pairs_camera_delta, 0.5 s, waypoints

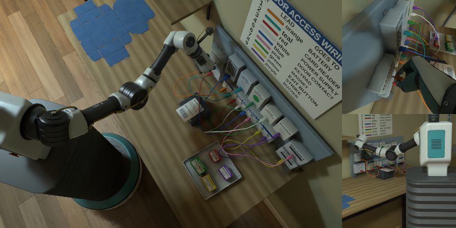R 192 -237 1209, 37 -11 92, 49 87 -9, 0, tips 9 40 123, 16 62 127, 7 45 63, -10 43 56, -22 42 51. Base. Camera 1216, -5 -36 -93

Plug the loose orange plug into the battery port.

position x=+7 y=-7 z=+0 rotation rx=+0.8 ry=-0.4 rz=+2.3 thumb thumb_x=+4 thumb_y=+16 thumb_z=-7 index index_x=+2 index_y=-17 index_z=-6 middle middle_x=+0 middle_y=+0 middle_z=+0 ring ring_x=+0 ring_y=+0 ring_z=+0 little little_x=+1 little_y=-1 little_z=+1 | base forward=+0 left=+0 turn_left=+0.0
